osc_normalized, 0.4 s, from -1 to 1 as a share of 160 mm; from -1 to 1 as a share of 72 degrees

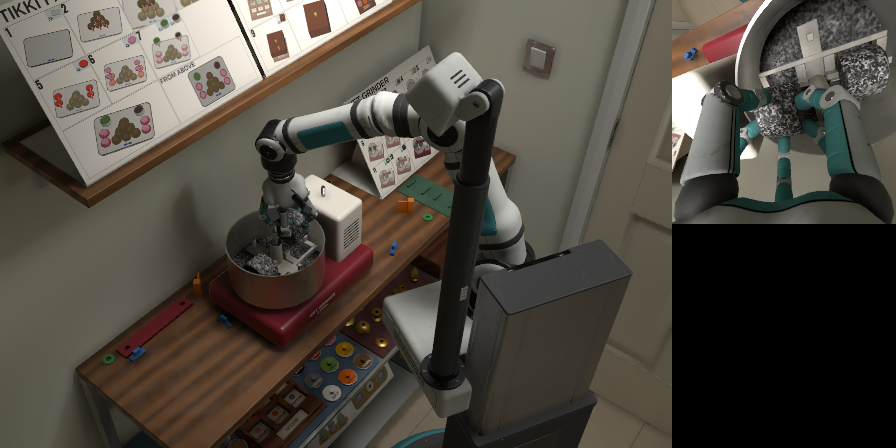R 450 326 1079, 6 -11 -99, 68 73 -4, 53, tips 0 -36 146, 30 -9 145, 18 25 145, -22 30 146, -33 -11 147. Base. Camera -821 722 2286, 68 -28 -68, -37 -93 0

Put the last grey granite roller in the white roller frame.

[-0.003, 0.001, -0.055, 0.000, 0.000, 0.003, 0.51, -0.006, -0.003, 0.001, 0.007, 0.000, 0.000, 0.000, 0.000, 0.000, -0.006, 0.000, 0.000, 0.000, 0.000, 0.000, 0.000, 0.000, 0.000]
